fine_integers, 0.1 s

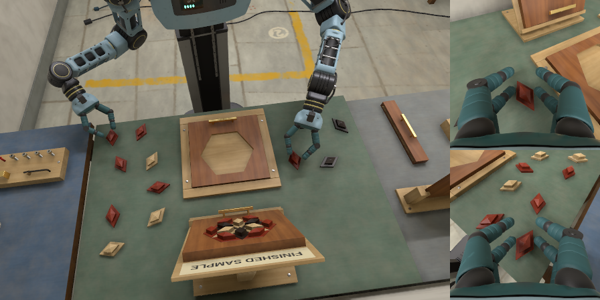R 300 -411 881, 67 40 -63, 51 -86 0, 32, tips 19 -24 131, 19 24 131, -19 23 131, -19 -23 131. L 549 183 882, 67 -48 -57, -58 -81 0, 32, tips 19 24 131, 19 -24 131, -19 -24 131, -19 24 131. Base. Camera 910 -106 1653, -48 8 -87, 23 97 -4
29996,-41063,88121,-25523,-7024,-12172,3192,1856,-2386,13065,1857,2425,13128,-1857,2345,13125,-1857,-2338,13128,54894,18325,88233,24381,-7803,12690,3231,1858,2407,13144,1857,-2443,13136,-1857,-2444,13136,-1857,2382,13065,0,0,0

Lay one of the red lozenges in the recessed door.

30024,-40987,87581,-25531,-7030,-12168,3199,1856,-2336,13072,1857,2452,13101,-1857,2355,13132,-1857,-2348,13136,54880,18333,88244,24380,-7805,12691,3170,1858,2342,13098,1857,-2385,13058,-1857,-2385,13058,-1857,2381,13059,8,8,4
